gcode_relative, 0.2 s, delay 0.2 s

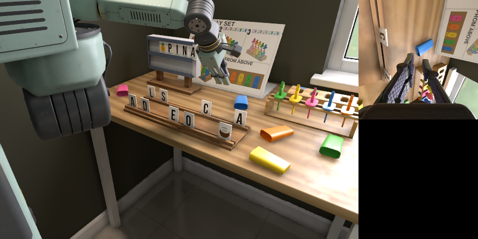R 733 112 152, 58 13 -80, 76 27 59, 17. Camera 123 -398 426, 56 68 -48, 76 -65 -2

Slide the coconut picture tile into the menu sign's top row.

G91 G1 X-28.9 Y-38.0 Z-12.0 A1.9 B9.6 C0.1 S17.0
